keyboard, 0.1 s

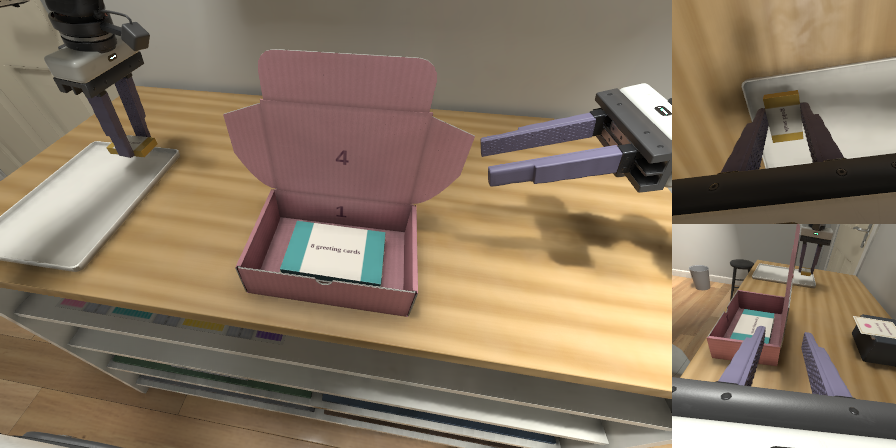R 196 226 311, -93 34 15, 16 0 99, 50. L -373 315 490, -14 99 2, -16 0 -99, 44. Base. Head 10 48. Camera 381, 0 74 67, 100 0 0

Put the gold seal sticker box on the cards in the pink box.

L> d10 r7 s20 x2
